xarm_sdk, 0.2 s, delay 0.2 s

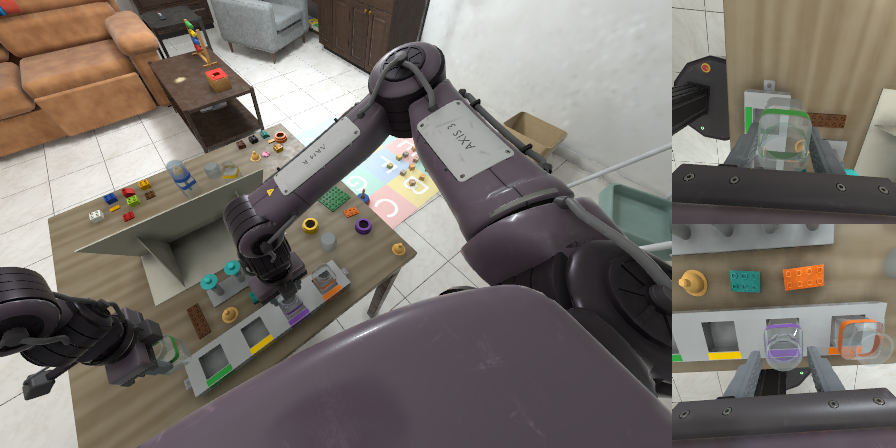R 356 -25 126, 0 0 -100, 19 -98 0, 53. L 345 240 162, 0 1 -100, 99 15 0, 53. Base. Head -28 55. Camera 119 -32 718, 50 -27 -82, -47 -88 0
right.set_servo_cartesian([355.8, -25.2, 126.2, 180.0, -0.2, 11.1])
right.set_gripper_position(408)
left.set_servo_cartesian([345.2, 240.4, 161.9, 179.9, -0.3, 98.8])
left.set_gripper_position(410)
base.move(0.0, 0.0, 0.0)
head.move(-28.3, 55.4)

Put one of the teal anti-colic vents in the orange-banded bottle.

right.set_servo_cartesian([432.1, -37.2, 158.3, 179.9, -0.2, 39.1])
right.set_gripper_position(279)
left.set_servo_cartesian([320.9, 194.4, 115.9, 180.2, 0.1, 98.8])
left.set_gripper_position(373)
base.move(0.0, -0.1, 0.0)
